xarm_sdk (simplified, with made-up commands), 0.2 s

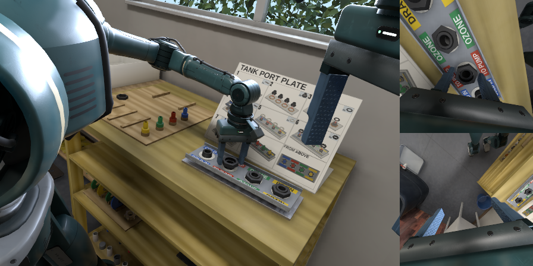R 383 -290 1226, 0 0 -100, 0 100 0, 110. L 483 181 913, 1 0 -100, -100 1 -1, 55. Base. Camera 198 -449 1341, 24 85 -46, 97 -20 13
right.set_servo_cartesian([383.0, -290.4, 1225.6, -180.0, 0.0, 180.0])
right.set_gripper_position(850)
left.set_servo_cartesian([483.2, 180.8, 912.9, -179.6, 0.2, -90.5])
left.set_gripper_position(428)
base.move(0.0, 0.0, 0.0)

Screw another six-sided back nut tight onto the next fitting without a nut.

right.set_servo_cartesian([383.1, -290.5, 1225.6, -180.0, 0.0, 180.0])
left.set_servo_cartesian([483.4, 181.2, 913.0, -179.5, 0.1, -90.6])
left.set_gripper_position(281)
base.move(-0.1, 0.0, 0.0)
